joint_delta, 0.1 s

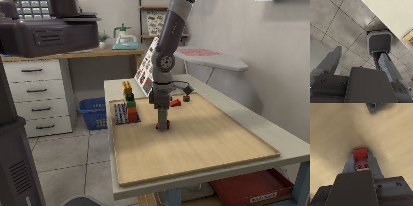R joints 42 61 31 107 0 -19 -157, 239 -350 21, 0 0 -100, 91 41 0, 31. L joints 12 6 40 93 0 41 -27, 411 262 311, -1 0 -100, -27 -96 0, 94. Torso joints 832. Base. Camera -341 -677 362, 79 49 -37, 52 -85 -2

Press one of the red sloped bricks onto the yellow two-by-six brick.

R499498500502500499501488 B500500500
